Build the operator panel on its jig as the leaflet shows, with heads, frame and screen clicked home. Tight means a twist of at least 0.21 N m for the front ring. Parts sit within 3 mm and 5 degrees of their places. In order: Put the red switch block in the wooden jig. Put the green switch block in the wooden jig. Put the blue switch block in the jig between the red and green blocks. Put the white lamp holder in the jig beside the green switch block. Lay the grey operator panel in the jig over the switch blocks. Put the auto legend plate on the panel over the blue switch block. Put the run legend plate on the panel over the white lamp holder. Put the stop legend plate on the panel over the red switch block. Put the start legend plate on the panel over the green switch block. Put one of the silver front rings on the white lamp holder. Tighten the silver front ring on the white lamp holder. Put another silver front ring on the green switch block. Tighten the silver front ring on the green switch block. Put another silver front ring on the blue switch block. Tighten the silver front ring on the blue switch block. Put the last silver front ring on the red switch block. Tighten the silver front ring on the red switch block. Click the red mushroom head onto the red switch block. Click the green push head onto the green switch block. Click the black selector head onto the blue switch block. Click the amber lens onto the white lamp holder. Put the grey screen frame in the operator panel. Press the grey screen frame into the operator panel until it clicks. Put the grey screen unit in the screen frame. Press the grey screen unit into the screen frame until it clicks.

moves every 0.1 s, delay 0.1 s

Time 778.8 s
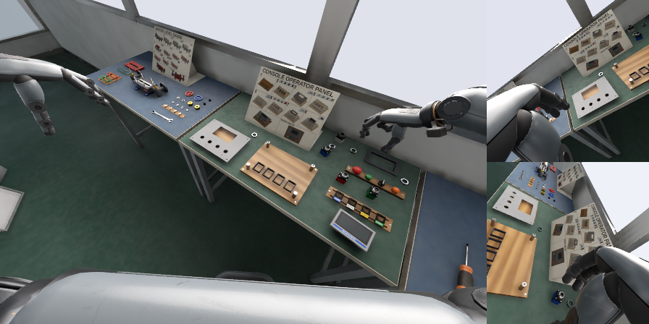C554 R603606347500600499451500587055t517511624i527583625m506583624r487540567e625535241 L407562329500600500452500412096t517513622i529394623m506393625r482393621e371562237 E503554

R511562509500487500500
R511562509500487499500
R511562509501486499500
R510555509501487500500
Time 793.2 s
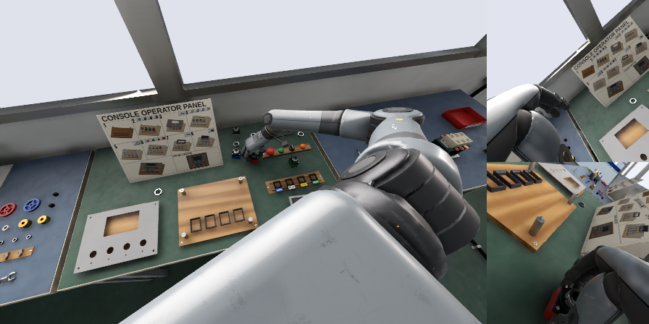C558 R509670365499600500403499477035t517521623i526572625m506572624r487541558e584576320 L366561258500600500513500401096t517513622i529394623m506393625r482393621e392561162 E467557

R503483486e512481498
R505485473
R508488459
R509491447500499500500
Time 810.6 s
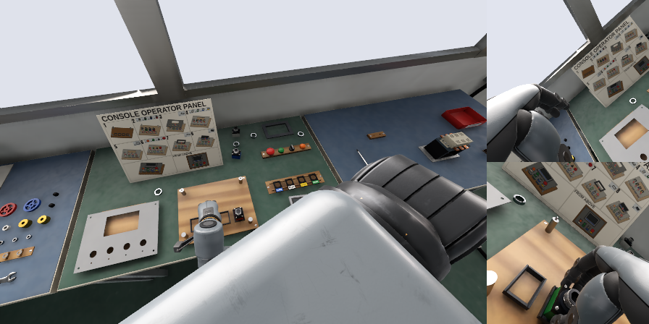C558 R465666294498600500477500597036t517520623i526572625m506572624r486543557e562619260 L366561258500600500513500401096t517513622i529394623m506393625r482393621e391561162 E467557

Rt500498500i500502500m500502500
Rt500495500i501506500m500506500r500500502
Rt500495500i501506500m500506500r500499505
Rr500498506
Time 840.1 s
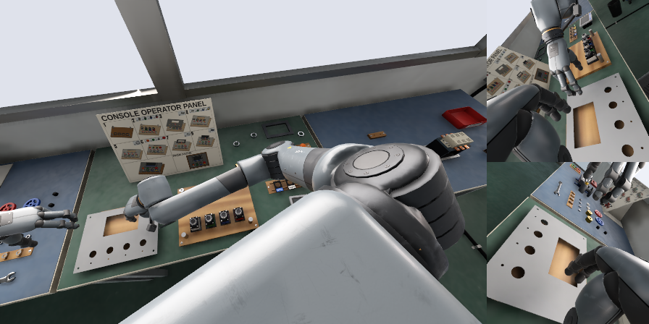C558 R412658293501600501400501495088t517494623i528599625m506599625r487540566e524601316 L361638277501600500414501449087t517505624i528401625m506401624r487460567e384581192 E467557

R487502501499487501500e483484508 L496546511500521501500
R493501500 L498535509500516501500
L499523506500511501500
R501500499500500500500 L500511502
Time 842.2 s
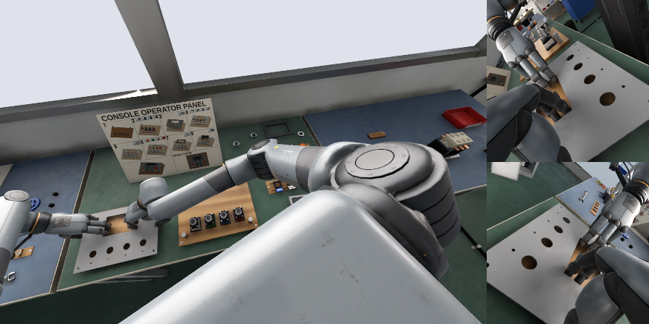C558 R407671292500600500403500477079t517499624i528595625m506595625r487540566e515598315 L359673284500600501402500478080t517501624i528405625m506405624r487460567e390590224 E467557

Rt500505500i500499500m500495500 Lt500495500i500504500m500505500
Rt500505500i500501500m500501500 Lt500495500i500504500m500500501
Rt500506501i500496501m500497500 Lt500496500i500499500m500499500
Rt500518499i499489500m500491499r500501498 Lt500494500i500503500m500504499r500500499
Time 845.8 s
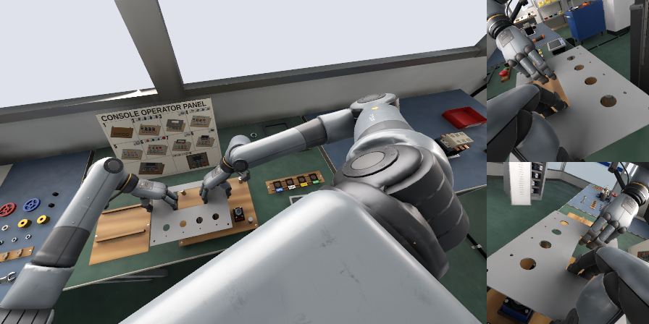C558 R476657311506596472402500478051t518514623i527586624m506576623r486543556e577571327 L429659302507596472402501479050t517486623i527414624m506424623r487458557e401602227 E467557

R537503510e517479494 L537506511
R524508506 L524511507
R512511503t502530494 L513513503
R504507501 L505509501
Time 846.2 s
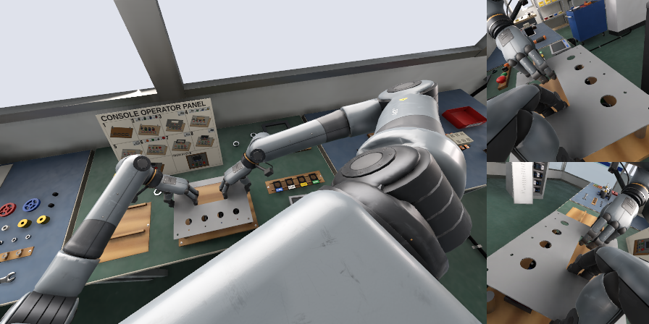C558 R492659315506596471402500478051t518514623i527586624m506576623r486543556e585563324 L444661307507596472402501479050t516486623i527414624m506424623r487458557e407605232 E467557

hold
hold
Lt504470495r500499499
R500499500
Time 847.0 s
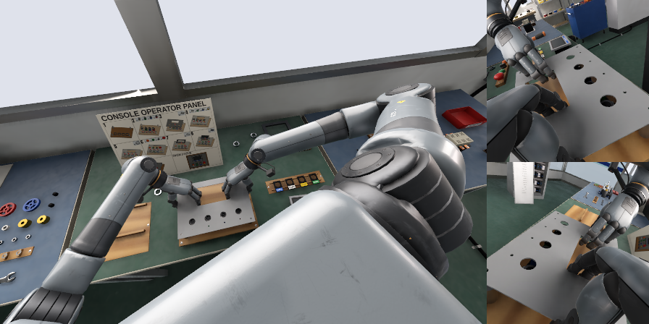C558 R493662316505596471403499478051t517514623i527586624m506577623r486543556e585565324 L445663308506596472402499479051t517486623i527414624m506424623r486457556e408605233 E467557

L500501501
R500500500
hold
hold
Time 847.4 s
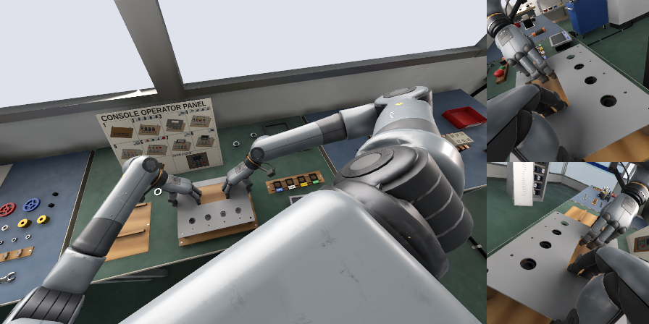C558 R493663317503596471403496477051t517514623i527586624m506577623r486543556e584566323 L445664308504596472403497478051t517486623i527414624m506424623r486457556e408605233 E467557

R500500500500500501500
R500501500 L500501500
R500502500500499501500 L500503500
R500503499 L500505500
R500504499 L500505500
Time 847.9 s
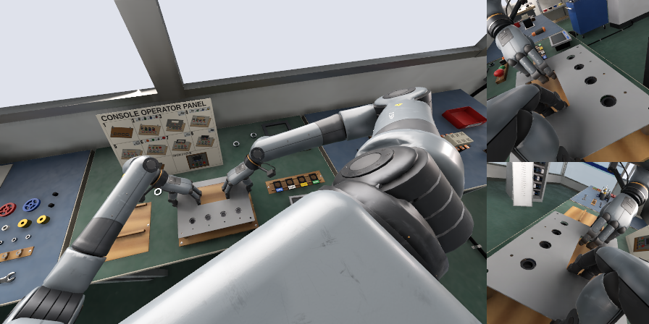C558 R493664317503596471403496477051t517514623i527586624m506577623r486543556e584567323 L445664308503596472403497478051t517486623i527414624m506424623r486457556e408605233 E467557

R500504499 L500505499
L501504499t505470494
R501501500 L501503500
R500501500 L500502500
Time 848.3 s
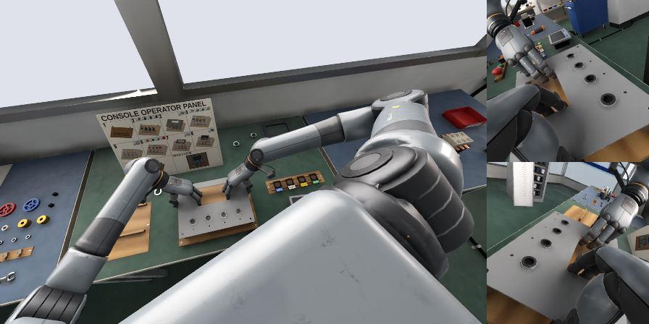C558 R493666317503596471403496477051t517514623i527586624m506577623r486543556e584568323 L445666308503596472403497478050t517486623i527414624m506424623r486457556e409605233 E467557

L499502501
R499500500 L499501500
R499500500 L499501500
R499500499t501529494i499479498m500492498 L500501499
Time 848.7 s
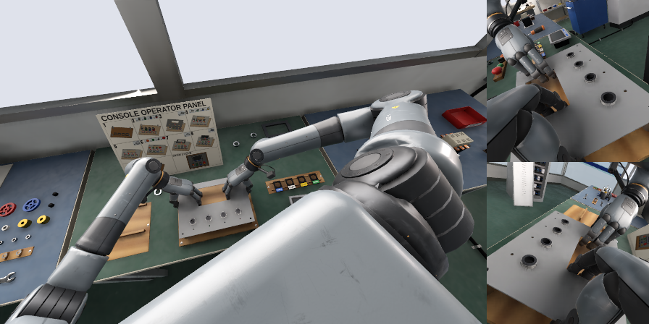C558 R493667317503596471403496477051t517514623i527586624m506577623r486543556e584568323 L445667309503596472403497478050t518486623i527414624m506424623r486457556e409605234 E467557

R500500499 L500501499
L501501499
R501500499
L501501500
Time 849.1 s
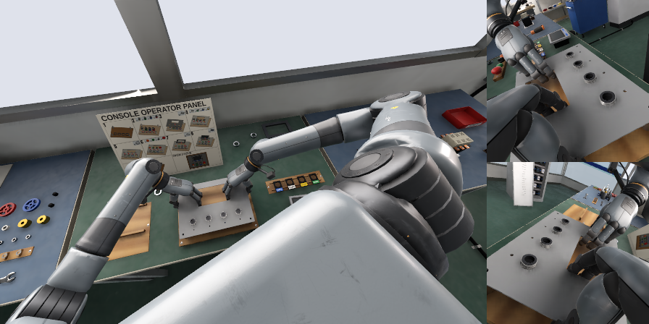C558 R493667317503596471403496477050t516515622i527586624m506576623r486543556e584569323 L445667308503596472403497478050t518486623i527414624m506424623r486457556e409605233 E467557

R500500500500499501500 L500502500
R499501500 L500502500
R499501500 L500502500
L500502500
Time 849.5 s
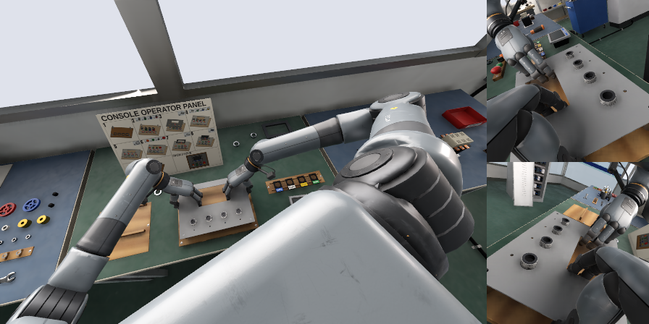C558 R493668317502596471403495477050t516515622i527586624m506576623r486543556e583569323 L445668308503596472403497478050t518486623i527414624m506424623r486457556e409605233 E467557

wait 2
R500501500t501515499i500490500m500496500 Lt501485498i500510500m500503499
Rt500501500i500499500m500499500 Lt499500500i500501500m500501500
R500501499500500500500t500499500i500501500m500501500 Lt500501500i500499500m500499500
Rt500499500i500501500m500501500 Lt500501500i500499500m500498500
R500500500i500501500m500502500 Lt501500500i500499500m500498500
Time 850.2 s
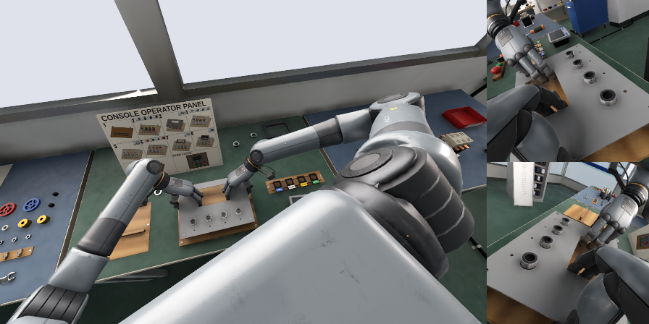C558 R493668317502596471403495477054t516512622i527588624m506577623r486543556e583569323 L445668309503596473403497478054t517488623i527412623m506424623r486457556e409605234 E467557

Rt500499500i500502500m500502500 Lt500501500i500498500m500497500
Rt500491501i501507501m500511501r500498504 Lt500508501i501493501m500489501r500502503
Rt501484501i501513501m500516501r500497506 Lt500515500i501489501m500484501r500502507
Rt501485500m500515500r500498507 Lt500515500i501492501m500485501
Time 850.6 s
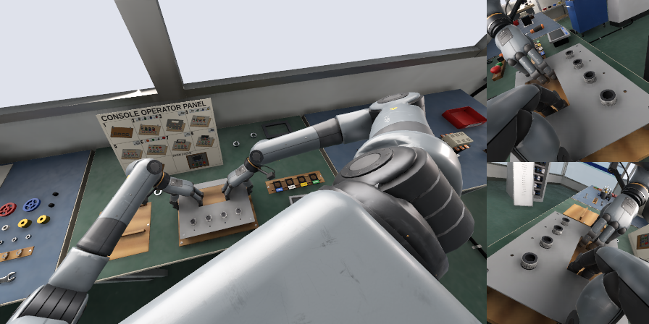C558 R493668317502596471403495477068t516505623i528595625m506586624r487542558e583569323 L445668309503596473403496478068t517495624i528405624m506415624r487459557e409605234 E467557

Rt500493500i500502500m500509500r500499506 Lt500508500m500491500r500500511
Rt500499500i500496500r500500506 L500502500499501501500t500501500i500502500m500496500r500500509
Li500503500r500499509
Rr500501503
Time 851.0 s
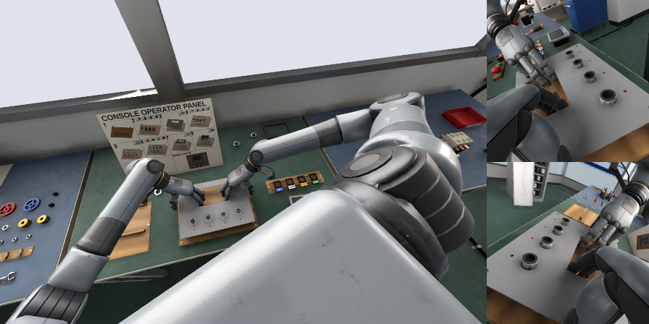C558 R493668317502596471403495477087t517495623i528598625m506598624r487540567e583569323 L445668309502596473402496478086t517505624i528401625m506403624r487461568e409605234 E467557

Lr500499504
Lr500499503
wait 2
R500494500 L501496499r500499501
R500486500r500500499 L501488499
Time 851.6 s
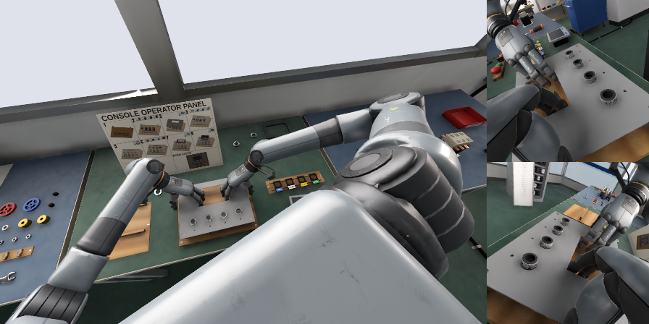C558 R493668317502596471403495477086t517495623i528598625m506598624r487541568e583569323 L445668309502596473402496478085t517504623i528402625m506403624r487460572e409605234 E467557

R500474501 L500476500r500500496
R500467500 L499467500r500500495
R500469499r500499499 L500469499r500500495
R499476499 L500476499
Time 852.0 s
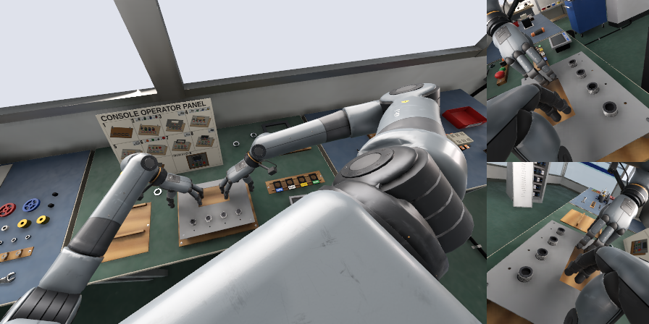C558 R493658317502596471403495477086t517495623i528598625m506598624r487541568e586563323 L445659308502596472402495478085t517504623i528402625m506403624r487459569e407604233 E467557

R499488500 L500487500
R500496501
hold
R500500500
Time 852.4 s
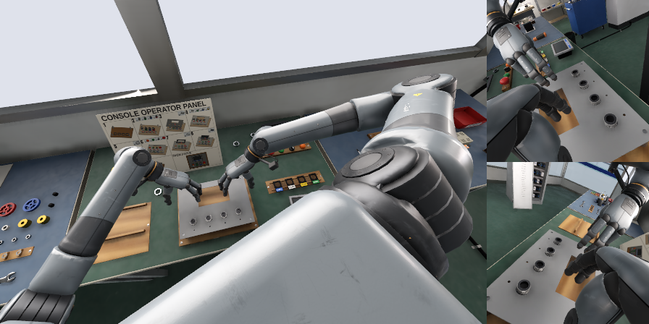C558 R493652317502596471403495477086t517495623i528598625m506598624r487540567e588559323 L445652308502596472402495478085t517504623i528402625m506403624r487459567e405603233 E467557

hold
hold
hold
R499500499
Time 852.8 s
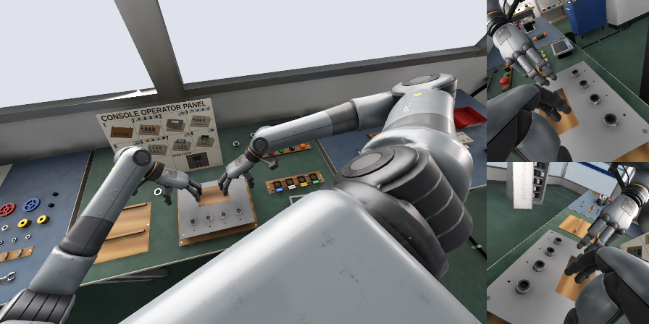C558 R493652317502596471403495477086t517495623i528598625m506598624r487540567e588559323 L445652308502596472402495479085t517504623i528402625m506403624r487459567e405603233 E467557

hold
R500500500
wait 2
B497500495
B490500481
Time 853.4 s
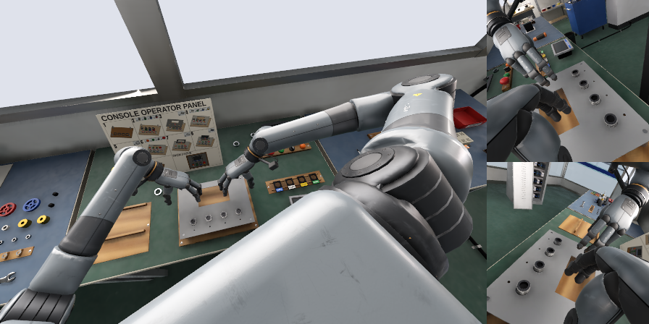C558 R493652317502596471403495477086t517495623i528598625m506598624r487540567e588559323 L445652308502596472402495479085t517504623i528402625m506403624r487459567e405603233 E467557

R501500499 B482501462
L503498498 B476501447
R505499497 L505498498 B475501447
B479501457
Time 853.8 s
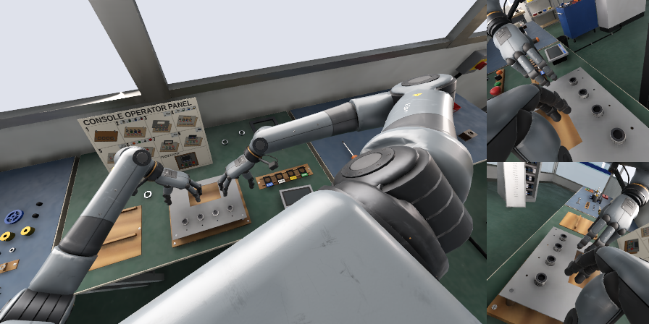C558 R493652317503596471403496477086t517495623i528598625m506598624r487540567e589559322 L446652308502596472402496479085t517504623i528402625m506403624r487459567e406603232 E467557

B489500476
hold
R493501503
L496502502
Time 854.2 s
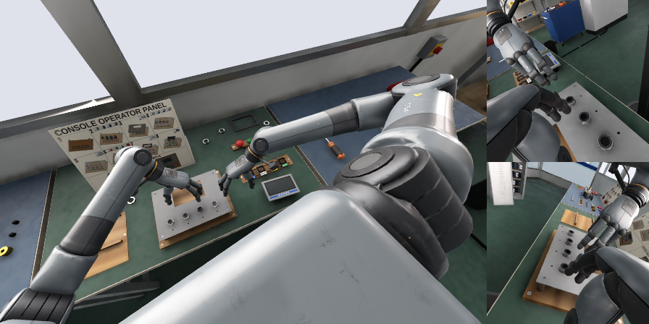C557 R492652317502596471403495477086t517495623i528598625m506598624r487540567e586559324 L445652309501596472402495479085t517504623i528402625m506402624r487459567e404603234 E467557

hold
hold
hold
hold
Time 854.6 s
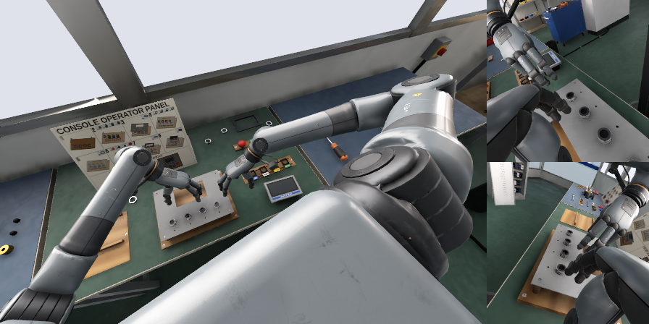C558 R493652317502596471403495477086t517495623i528598625m506598624r487540567e587559323 L445652308502596472402495479085t517504623i528402625m506402624r487459567e405603233 E467557

hold
hold
Rt500499500i500501500m500493500
Rt500496500i500504500m500469491
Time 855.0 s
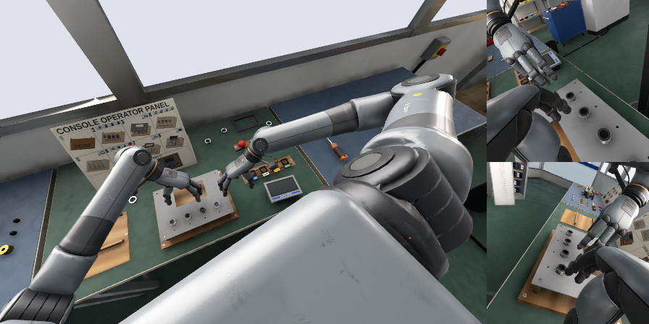C558 R493652317502596471403495477086t517495623i528598625m506598624r487540567e588559322 L445652308502596472402496479085t517504623i528402625m506402624r487459567e406603233 E467557

Rt500494499i501506499m500456474
Rt500494499i500505499m500459460
Rt500496499m500478463
Rm500492478
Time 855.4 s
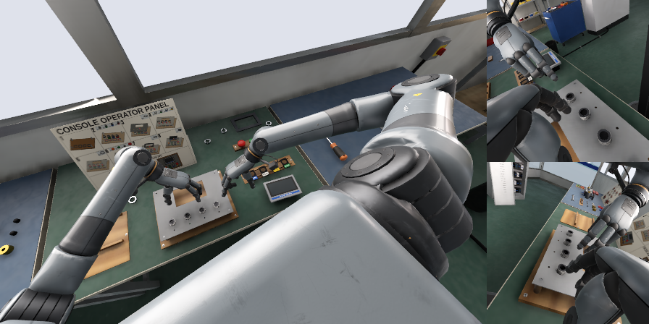C558 R493652317502596471403495477072t517489623i529604624m506552598r487540567e587559323 L445652308502596472402495479085t517504623i528402625m506402624r487459567e405603233 E467557

hold
Rm500500497
R501501501t500503501i500497501
R505504508503500500500t500509501i499492501
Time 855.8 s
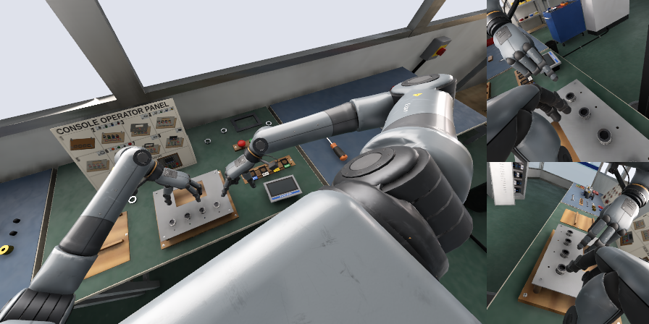C558 R493652317502596471403495477071t517487622i529605624m506544576r487540567e588559323 L445652308502596472402495479085t517504623i528402625m506402624r487459567e405603233 E467557

R511507517506500501500t500512501i499489501
R519512528509500501500t500511500i499488499
R525517536512500502500t500510496i499489493
R527518538513499502500t500512489i499488487
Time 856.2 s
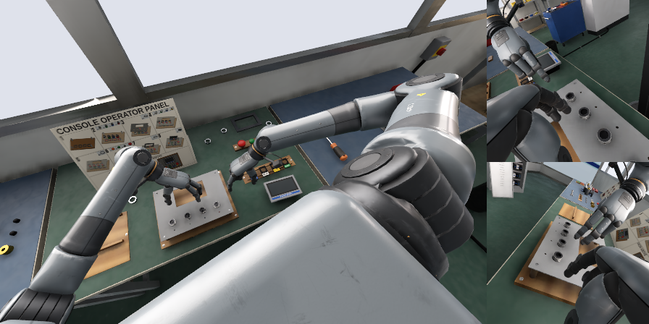C558 R497655324501598479403496477052t517500623i528593625m506544575r487540567e589558322 L445652308502596472402496479085t517504623i528402625m506402624r487459567e406603233 E467557

R525517535513499501500t500512485i499488486
R519513528510500501500t500509488i500496493
R512508517506500501500t500503495i500496497
R506503508503500500500t500499501i500500499
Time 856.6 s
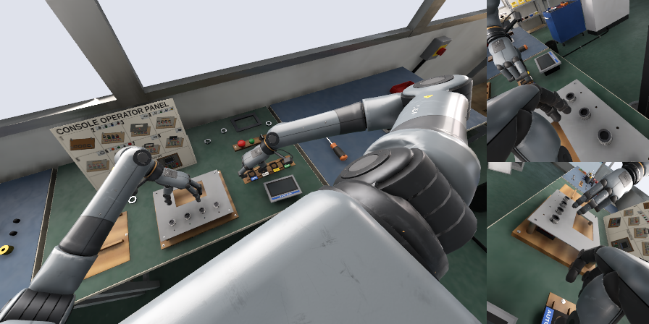C558 R506662338499600495403498476031t517514611i527578611m506544575r487540567e591558319 L445652308502596472402495479085t517504623i528402625m506402624r487459567e405603233 E467557

Rt501505499i500494497m500500498r500501498
R500500500501500500500t500502499i500499499m500499500r500501500
Rt500503499i499495499m500499499r500500499
Rt500499500i500502501m500500501r500500501
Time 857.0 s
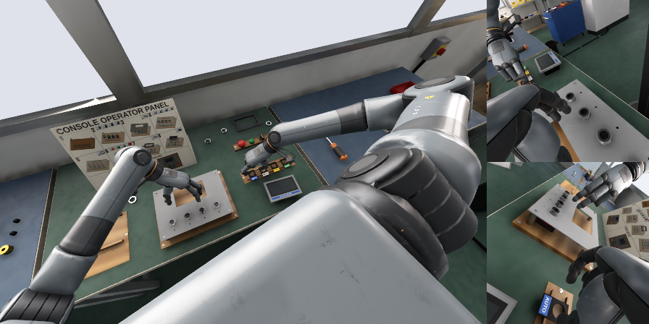C558 R509663342498600499403498476024t518518608i526574608m506544574r487541566e592558319 L445652308502596472402495479085t517504623i528402625m506402624r487459567e405603233 E467557

R500502500
R500509499r500500501
R499516498
R499521498
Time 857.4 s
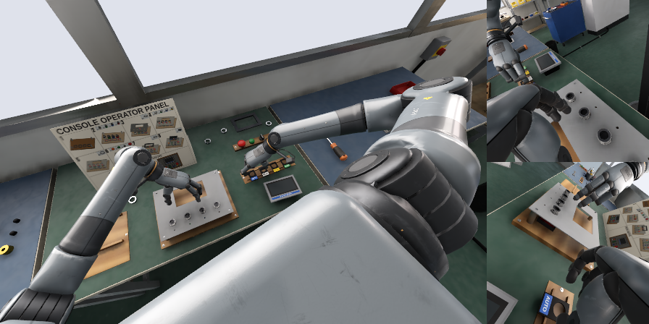C558 R509664342498600500403498476026t517517608i527575609m506544575r487541567e592559319 L445652308502596472402495479085t517504623i528402625m506402624r487459567e405603233 E467557

R500522499e493514503
R501518499
R500510500
hold
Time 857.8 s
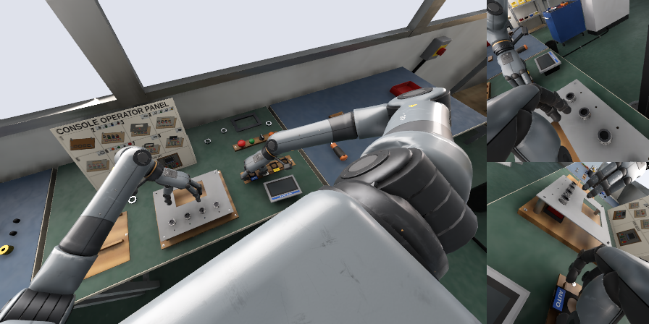C558 R509674341498600499403498476026t517517608i527576609m506544575r487540567e589565320 L445652308502596472402495479085t517504623i528402625m506402624r487459567e405603233 E467557

R500501500
hold
Rt500504500i500497500
Rt500505500i500495500
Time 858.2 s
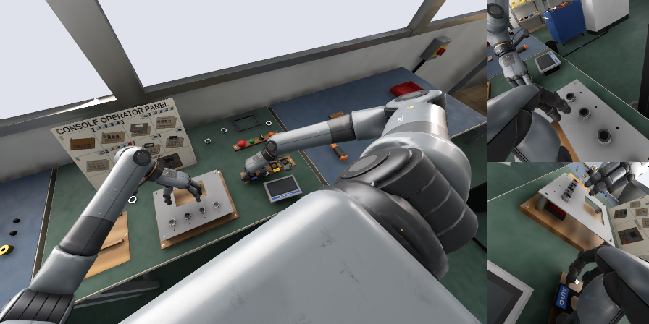C558 R509675341498600500403498476026t517517608i527576609m506544575r487540567e589566320 L445652308502596472402495479085t517504623i528402625m506402624r487459567e405603233 E467557

Ri500495500
Rt500503500i500495500
R500500500i500495500
Rt500502500i500495500
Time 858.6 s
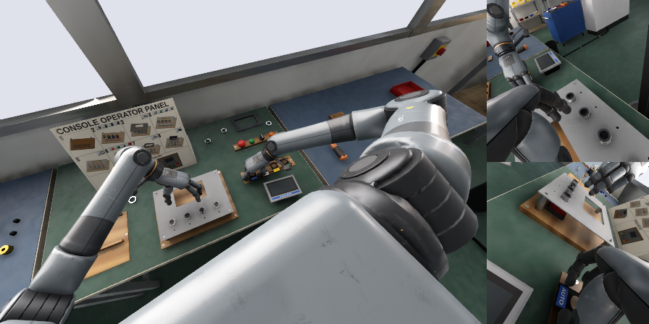C558 R509675341498600500403498476017t518523608i526569609m506544575r487540567e589566320 L445652308502596472402495479085t517504623i528402625m506402624r487459567e405603233 E467557

Rt500502500i500495500
Rt500500499i500499500
Rt500501499i500498499m500500499r500500499
Rt500504498i500496497m500500497r500500497
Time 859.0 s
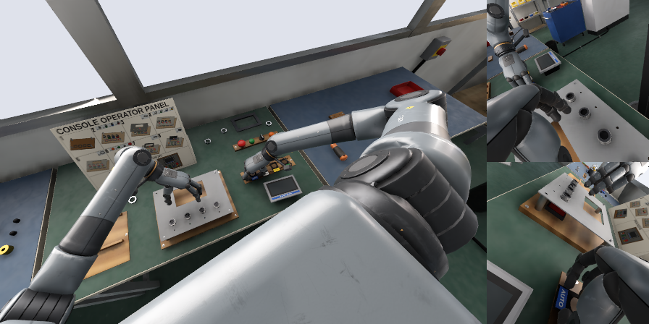C558 R509675341498600500403498476016t517523608i526566609m506544575r487540567e589566320 L445652308502596472402495479085t517504623i528402625m506402624r487459567e405603233 E467557

Ri500496498
Rt500505499i499494498m500500497r500500497
Rm500500497r500500497
Rm500500497r500500497
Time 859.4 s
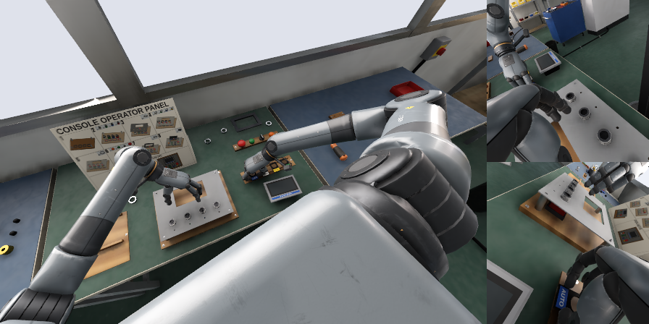C558 R509675341498600500403498476015t517524608i526567609m506544571r487541563e589566320 L445652308502596472402495479085t517504623i528402625m506402624r487459567e405603233 E467557

Rt501504498m500500497r500500497
hold
Rm500500497r500501497
hold
Rm500500497r500501498
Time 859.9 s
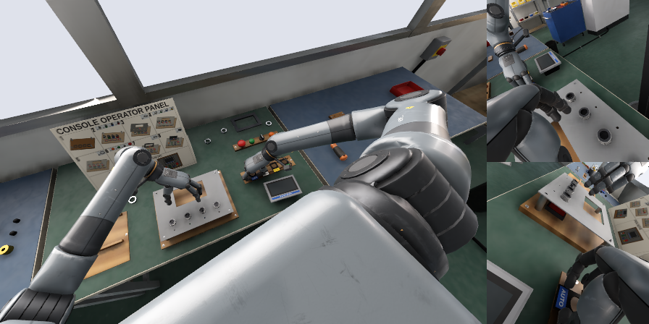C558 R509675341498600500403498476015t517524608i526567609m506544567r487541559e589566320 L445652308502596472402495479085t517504623i528402625m506402624r487459567e405603233 E467557

hold
hold
R500497500m500501499r500501499 L492495495501496500500
R500493500 L483490489502491500500
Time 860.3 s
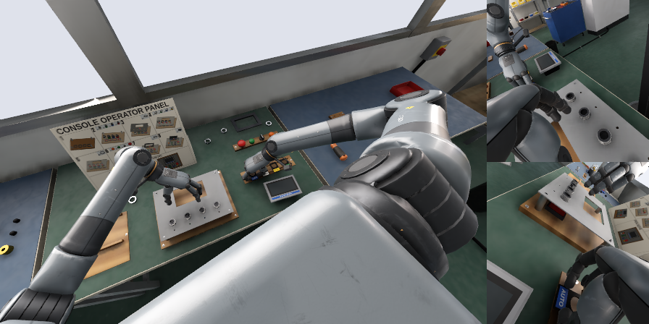C558 R509675341498600500403498476015t517524608i526567610m506544564r487542557e589566320 L445652308502596472403496478085t517504623i528402625m506402624r487459567e405603233 E467557

R499490499 L472484481503485501500
R498489498 L463479475503480501500
R497485498500499500500 L455475469504477501500
R495479495 L452472467505475502500
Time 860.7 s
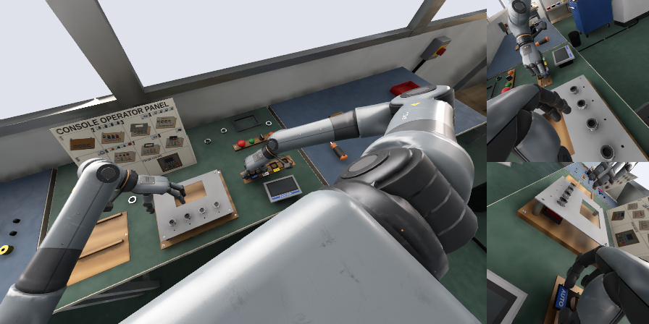C558 R508671341498600500403498476015t517524608i526567610m506545564r486543556e590563320 L434645301506597477409496458085t517504623i528402625m506402624r487459567e399603217 E467557

R489472489 L451471467504473502500
R480469481 L451471467504473502500e501488443
R470472472500501500500 L450471467503473503500e506487446
R462477465 L450471467503473504500e509486451
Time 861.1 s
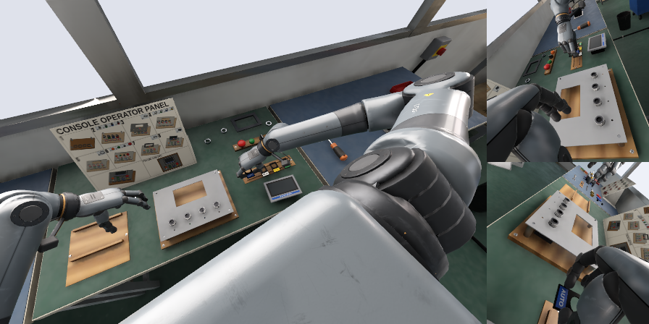C558 R503660337498600500403498475015t517524608i526567610m506545564r486543556e591556320 L413633288511599488432498426085t517504623i528402625m506402624r487459567e396598191 E467557

R458484461500500501500 L450471467503474504500e512487457
R457490460 L450472468502474504500e514489463
R456494460 L451472468501473505500e515491469
R457497460 L452472469501473505500
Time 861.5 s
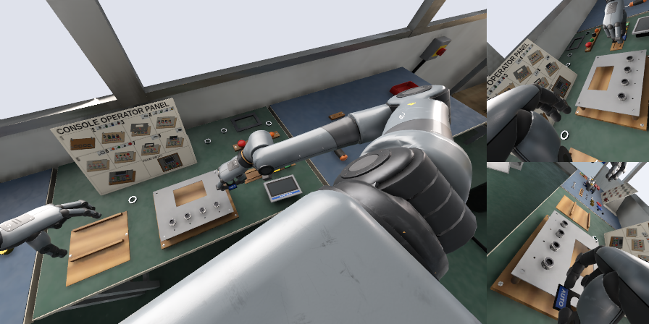C558 R484652318498600500403498475015t517524608i526567610m506545564r486543556e589564321 L388619272508600497471499404085t517504623i528402625m506402624r487459567e402593171 E467557

R457500460501501501500 L455474471501476505500
R460504462 L461478475500479504500
R466510468 L470483481500484503500
R475516477 L480489488500489502500
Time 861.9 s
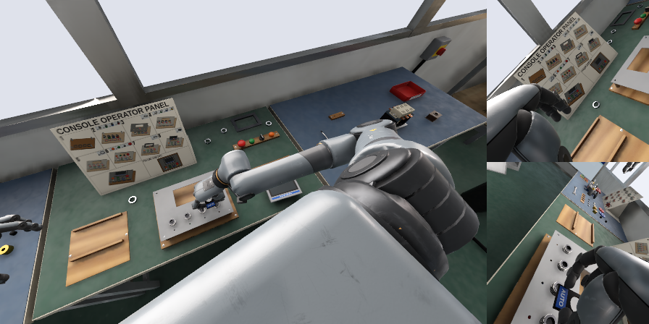C558 R466653302498600500403498476015t517524608i526567610m506545564r486543556e579585319 L370608261502600500506500400085t517504623i528402625m506402624r487459567e407590163 E467557

R486518487 L490495494
R495517495
R500510499
hold
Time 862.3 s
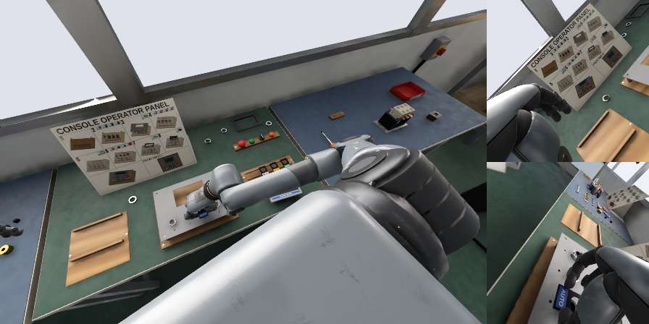C558 R460660297497600501403498476015t517524608i526567610m506545564r486543556e572594315 L366606258501600500512500401085t517504623i528402625m506402624r487459567e408590161 E467557

hold
hold
R500501499
R501502498499500500500
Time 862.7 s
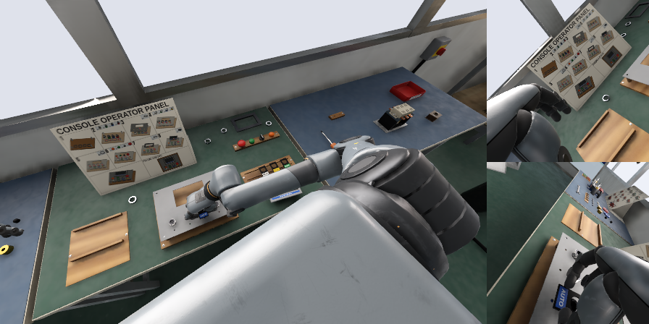C558 R460660297497600501403497476015t517524608i526567610m506545564r486543556e572595315 L366606258500600500512500401085t517504623i528402625m506402624r487459567e408590162 E467557

R501502498
R501502500
R500502501
R499503501
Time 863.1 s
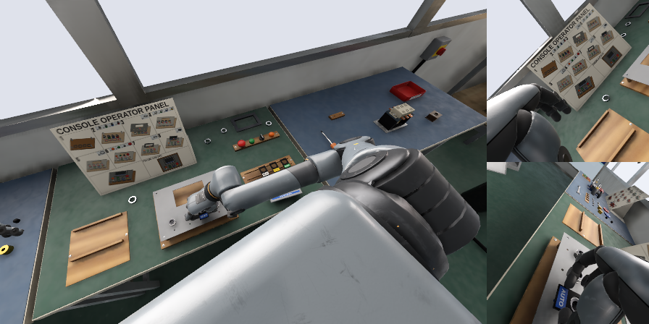C558 R460661296497600500403497476015t517524608i526567610m506545564r486543556e572595315 L366606258500600500512500401085t517504623i528402625m506402624r487459567e407590161 E467557

R499502500
R500502499
hold
hold
